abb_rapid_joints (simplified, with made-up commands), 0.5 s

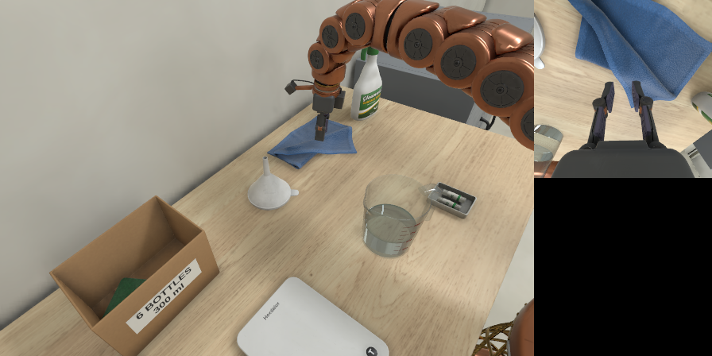R joints 6 21 3 7 -2 29 -34, 746 -119 80, 7 0 -100, 40 -92 3, 29. Torso joints 564. Camera 335 492 611, 53 -49 -69, -74 -67 -9
MoveAbsJ [5.8,21.0,2.9,6.7,-1.8,28.6,-34.3], v10, fine, tool0;
g_MoveTo 29.0;
Set_torso [564.5];

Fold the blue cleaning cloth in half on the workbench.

MoveAbsJ [7.4,18.9,5.9,10.2,-6.6,27.4,-13.9], v200, fine, tool0;
